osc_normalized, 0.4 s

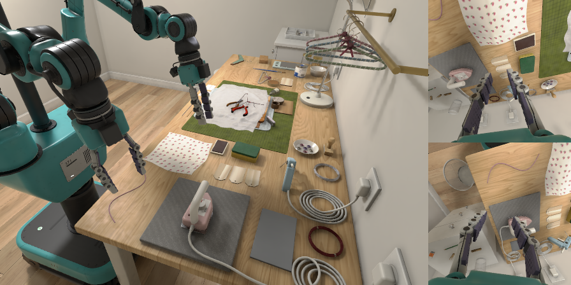R 531 -241 188, 13 8 -99, 45 88 13, 60. L 610 65 196, 32 -10 -94, 14 99 -6, 36. Camera 830 -562 579, -23 77 -59, 95 31 4

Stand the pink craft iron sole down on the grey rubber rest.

[0.291, 0.197, -0.084, 0.165, -0.164, -0.659, -0.03, 0.197, -0.205, -0.222, -0.116, -0.455, -0.169, 0.37]
